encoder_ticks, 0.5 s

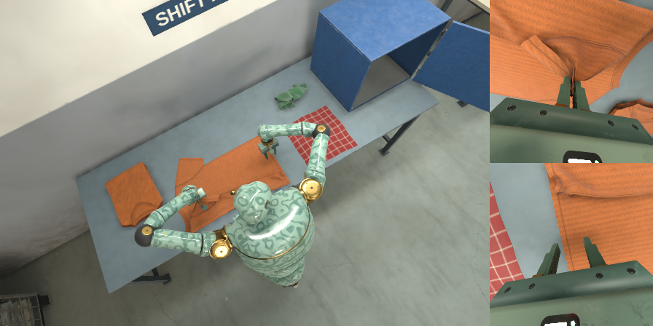R joints 104 50 -100 107 137 -109 91, 443 -233 84, -26 1 -97, 0 100 1, 46. L joints -31 129 32 135 105 -64 90, 417 259 106, 18 -1 -98, -1 100 -1, 7. Torso joints 244. Base. Camera -137 81 1547, 39 -10 -92, -48 -87 -11
3235,2612,912,3267,3603,813,3089,46,1698,3513,2408,3579,3241,1320,3077,7,244,0,0,2048

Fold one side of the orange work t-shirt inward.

3235,2612,912,3268,3602,813,3089,46,1775,3519,2418,3561,3534,1201,2973,7,244,0,0,2048
